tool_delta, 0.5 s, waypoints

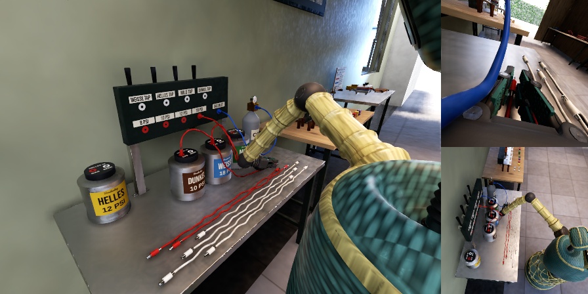R 321 599 1156, 82 31 48, 51 0 -86, 14. Base. Camera 638, 0 39 92, 100 0 0

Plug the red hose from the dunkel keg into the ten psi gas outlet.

R544614445530500487486 B500500500
